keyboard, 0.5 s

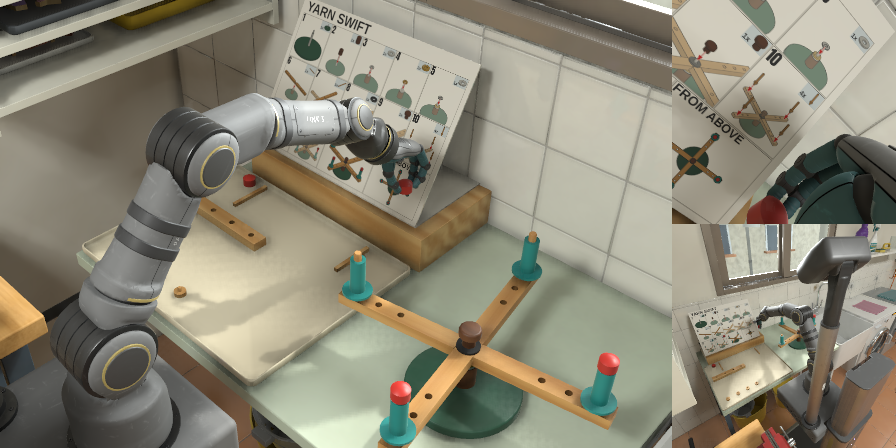R 115 809 1165, 12 99 8, 81 -14 57, 18, tips 13 23 104, 18 55 105, 4 53 105. Base. Camera 991, 0 61 79, 100 0 0

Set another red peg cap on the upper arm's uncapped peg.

> d95 r29 s67 e5 x15
